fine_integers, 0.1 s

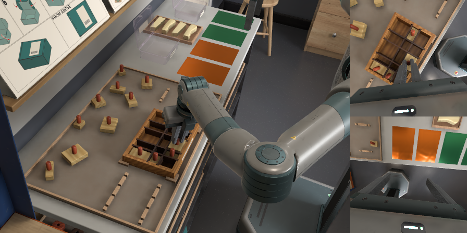R 482 -202 261, 0 0 -100, 0 -100 0, 128. L 536 361 71, 17 -19 -97, -75 -66 0, 14. Base. Camera 251 1202 953, 25 -70 -66, -91 -40 8
48181,-20159,26121,31405,-10,-33,12800,53648,36101,7128,27477,-12411,3633,1350,0,0,0

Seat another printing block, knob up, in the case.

48198,-20150,26113,31412,-10,-19,12800,53645,36131,6011,27483,-12408,3643,0,-3,-3,-1
